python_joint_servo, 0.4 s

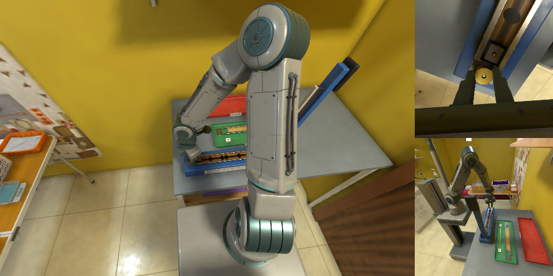R joints 11 35 44 134 -53 30 -43, 380 159 89, 1 0 -100, -88 -48 0, 25. Torso joints 579. Base. Head -8 54. Camera -4 140 761, 58 -8 -81, -14 -99 0
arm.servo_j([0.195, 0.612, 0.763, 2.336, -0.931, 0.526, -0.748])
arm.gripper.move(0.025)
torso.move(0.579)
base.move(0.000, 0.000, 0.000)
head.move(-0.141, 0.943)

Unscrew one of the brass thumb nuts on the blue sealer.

arm.servo_j([0.109, 0.574, 0.658, 2.333, -0.826, 0.478, -0.320])
arm.gripper.move(0.036)
